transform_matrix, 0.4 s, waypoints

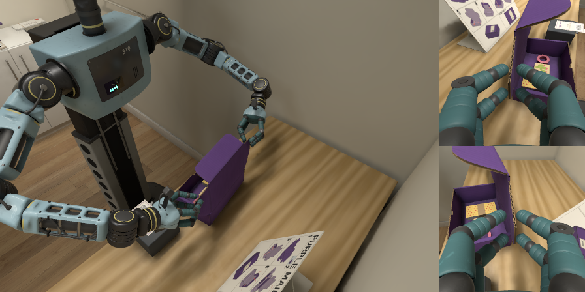R 498 -165 175, 30 85 -43, 95 -31 5, 12, tips 19 -14 131, 19 14 131, -19 14 131, -19 -12 131. L 512 157 177, 22 -88 -43, -97 -22 -5, 9, tips 19 13 131, 19 -12 131, -19 -13 131, -19 13 131. Base. Camera 794 -514 865, -37 61 -70, 86 52 0
right matrix: 0.092 0.948 0.305 0.498 0.423 -0.314 0.850 -0.165 0.901 0.051 -0.430 0.175; gripper: 0.012; thumb: 0.019 -0.014 0.131; index: 0.019 0.014 0.131; middle: -0.019 0.014 0.131; ring: -0.019 -0.012 0.131
left matrix: 0.045 -0.975 0.218 0.512 -0.426 -0.216 -0.878 0.157 0.904 -0.054 -0.425 0.177; gripper: 0.009; thumb: 0.019 0.013 0.131; index: 0.019 -0.012 0.131; middle: -0.019 -0.013 0.131; ring: -0.019 0.013 0.131
base: 0.000 0.000 0.000

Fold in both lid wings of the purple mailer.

right matrix: 0.092 0.947 0.307 0.503 0.424 -0.317 0.848 -0.151 0.901 0.052 -0.431 0.169; gripper: 0.000; thumb: 0.019 -0.008 0.129; index: 0.019 0.005 0.128; middle: -0.019 0.006 0.128; ring: -0.019 -0.005 0.128
left matrix: 0.039 -0.974 0.222 0.515 -0.422 -0.217 -0.880 0.143 0.906 -0.059 -0.420 0.170; gripper: 0.008; thumb: 0.019 0.012 0.131; middle: -0.019 -0.012 0.131; ring: -0.019 0.012 0.131
